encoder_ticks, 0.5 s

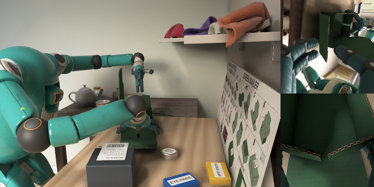R joints 63 58 -30 90 -72 72 -152, 539 -135 841, -1 77 -64, 100 3 2, 126, tips 0 -84 141, 12 74 146, -12 70 146. L joints 70 82 -38 92 -43 68 -68, 529 223 954, 5 -81 -58, 3 -58 82, 30, tips 0 24 146, 12 -23 147, -12 -23 147. Torso joints 393. Base. Camera 595 -1070 1192, -5 98 -21, 100 4 -4
2769,2707,1712,3075,1234,2865,318,126,0,-84,141,12,74,146,-12,70,146,2847,2985,1615,3098,1555,2826,1271,30,0,24,146,12,-23,147,-12,-23,147,393,0,0,2048

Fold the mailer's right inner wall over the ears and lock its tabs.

2770,2707,1711,3075,1232,2863,319,125,0,-78,144,12,76,145,-12,63,147,2779,2916,1584,3091,1504,2758,1212,30,0,24,146,12,-23,147,-12,-23,147,393,0,0,2048
